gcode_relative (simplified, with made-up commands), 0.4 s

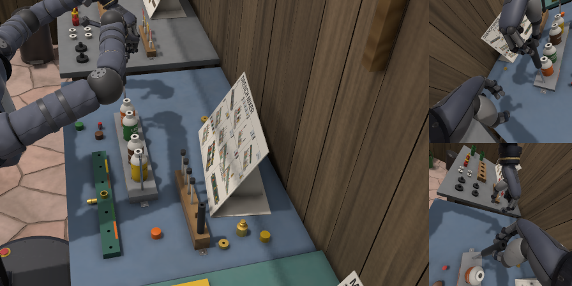R 478 247 268, -3 2 -100, 50 87 0, 12, tips 15 29 125, 26 56 126, 6 56 125, -10 43 56, -22 42 51. L 509 405 251, 0 0 -100, -77 64 0, 35, tips 15 -22 124, 24 -72 126, 6 -72 125, -10 -40 66, -21 -39 60. Base. Camera 315 -1221 1129, 26 72 -64, 96 -29 5

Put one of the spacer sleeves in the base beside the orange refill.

T1 G91 G1 X0.0 Y1.7 Z-9.4 A0.0 B0.0 C0.0 S0.4
